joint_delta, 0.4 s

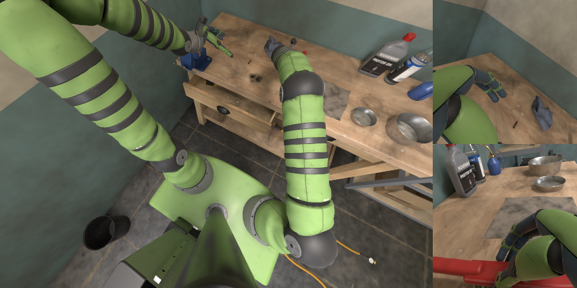R joints -41 77 -34 57 136 -56 -23, 852 -16 60, 64 0 -77, 0 -100 0, 35, tips 13 20 147, 24 69 144, 7 70 144. L joints 12 -2 -4 135 -26 -18 70, 590 317 253, 59 -61 -53, -69 -72 5, 118, tips 15 27 141, 23 -110 144, 6 -110 144. Torso joints 482. Camera 21 30 689, 31 18 -93, 51 -86 0

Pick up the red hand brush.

R454416464627481529513485t503530498i497479493m499486495 L499497500499499503502500 T498
